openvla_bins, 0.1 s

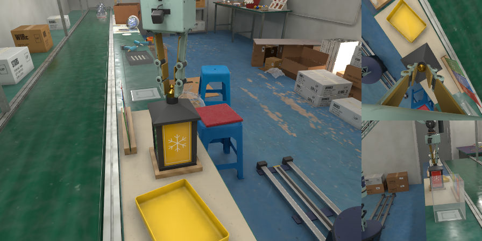R -27 -99 737, 2 87 49, -90 -21 40, 30. Base. Camera 551, -2 -87 -49

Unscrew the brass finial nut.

128 128 128 128 128 128 0 128 128 128
